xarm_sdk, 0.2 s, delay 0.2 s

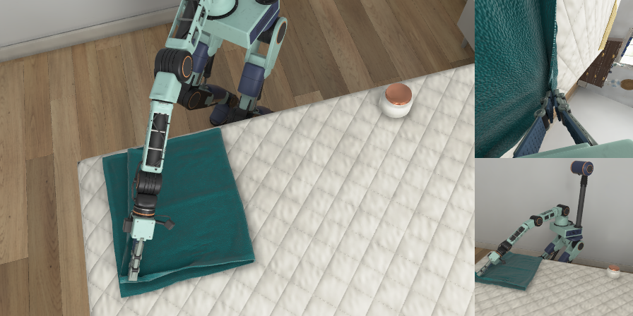R 910 237 659, 81 22 -55, 32 63 71, 4. Camera 1014 790 2039, -37 -31 -88, -52 85 -8
arm.set_servo_cartesian([909.6, 236.9, 658.6, 127.7, 25.9, 123.9])
arm.set_gripper_position(24)

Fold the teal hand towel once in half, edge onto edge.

arm.set_servo_cartesian([912.3, 240.6, 657.8, 127.5, 26.1, 124.1])
arm.set_gripper_position(0)
